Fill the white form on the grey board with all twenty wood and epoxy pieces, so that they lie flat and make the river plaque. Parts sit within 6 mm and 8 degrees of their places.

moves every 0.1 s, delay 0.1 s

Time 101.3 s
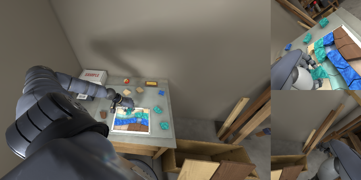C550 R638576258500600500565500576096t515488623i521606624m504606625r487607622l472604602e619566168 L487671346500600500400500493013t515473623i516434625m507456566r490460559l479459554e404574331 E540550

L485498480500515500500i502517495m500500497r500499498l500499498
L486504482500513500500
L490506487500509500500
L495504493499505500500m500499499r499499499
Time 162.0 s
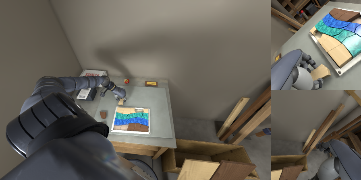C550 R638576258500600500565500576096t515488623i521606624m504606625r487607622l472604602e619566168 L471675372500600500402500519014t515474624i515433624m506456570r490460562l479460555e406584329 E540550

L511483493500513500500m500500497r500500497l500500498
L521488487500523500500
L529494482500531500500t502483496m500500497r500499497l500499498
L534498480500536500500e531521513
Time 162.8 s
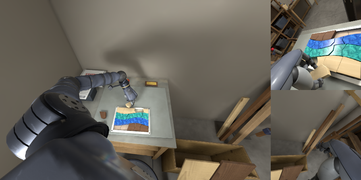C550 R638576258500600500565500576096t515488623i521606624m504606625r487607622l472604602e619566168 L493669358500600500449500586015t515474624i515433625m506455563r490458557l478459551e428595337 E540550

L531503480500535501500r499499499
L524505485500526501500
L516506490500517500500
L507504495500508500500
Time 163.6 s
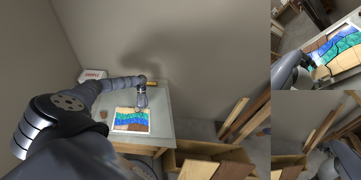C550 R638576258500600500565500576096t515488623i521606624m504606625r487607622l472604602e620566168 L506671350500600500497500600015t515474624i515433625m506455563r489458556l478458551e445600340 E540550

L500501500500501500500
L500503500500502500500
L500504500
L500504500
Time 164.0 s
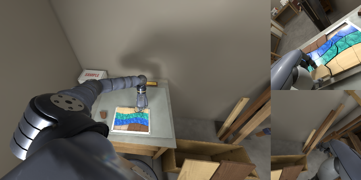C550 R638576258500600500565500576096t515488623i521606624m504606625r487607622l472604602e619566168 L506672350500600500499500600015t515474624i515433625m506455563r489458556l478458551e445601339 E540550

L500504500
L500504500
L500503500500501500500
hold
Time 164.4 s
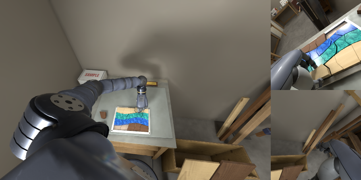C550 R638576258500600500565500576096t515488623i521606624m504606625r487607622l472604602e619566168 L507674350500600500499500600015t515474624i515433625m506455563r489458556l478458551e446601339 E540550

hold
Lt501487497i502513497
Lt500495499i501504499
Lt500501500i500499500
Lt500502500i500498500
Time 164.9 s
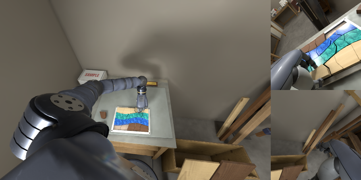C550 R638576258500600500565500576096t515488623i521606624m504606625r487607622l472604602e619566168 L507674350500600500500500600016t515475624i515433625m506455563r489458556l478458551e446601339 E540550

L500499500t500501500
L500493500
L499487500500499500500t500503500i500496500
L496485498500494500500t500511500i500489500m500501505r500500503l501502502
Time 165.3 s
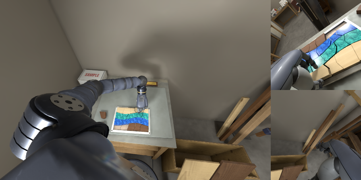C550 R638576258500600500565500576096t515488623i521606624m504606625r487607622l472604602e619566168 L507672350500600500499500600019t515477624i515431625m506455563r489458556l478458551e445600340 E540550

L492488496500487500500m500501506r500501504l500501503
L485493493500476500500i500493500m500500506r500502507l500502505
L479497491500467500500m500500506r500500504l500500504e452488490
L475499489500462500500m500500505r500500503e445482486
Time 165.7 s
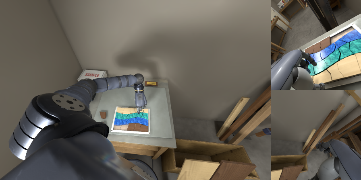C550 R638576258500600500565500576096t515488623i521606624m504606625r487607622l472604602e619566168 L502668348499600501473499596034t515487624i515420625m506456569r490459562l478460555e430597337 E540550

L474499488500460499500r500500502l501500502e444476483
L474500488500459499500m500500502r500500502e447469483
L475500488500458499500r500500502
L475500488500458500500l500500501
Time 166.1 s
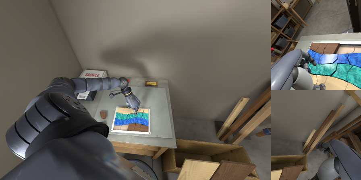C550 R638576258500600500565500576096t515488623i521606624m504606625r487607622l472604602e620566168 L492668344499600500428499570035t515488624i515419625m506456574r490459564l478460558e413589332 E540550

L476500489500460500500r500501501
L482500492500470499500
L489500495500481499500l501501501
L492500497500485500500
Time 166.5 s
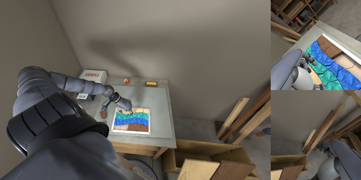C550 R638576258500600500565500576096t515488623i521606624m504606625r487607622l472604602e620566168 L482668339499600500402499518035t515488624i515419625m506456574r490460566l478460559e399569329 E540550

L491501497500486500500
L491500496501486500500
L492500496501486500500
L492500496500488500500
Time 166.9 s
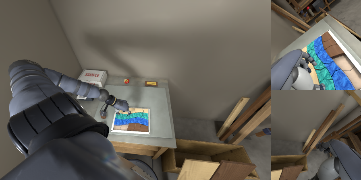C550 R638576258500600500565500576096t515488623i521606624m504606625r487607622l472604602e619566168 L478668337499600500400499497035t515488624i515419625m506456574r490460566l479461560e398564328 E540550

L493500496499489500500
L494500497500489500500
L494500497500489500500
L493500497500488500500e493502491
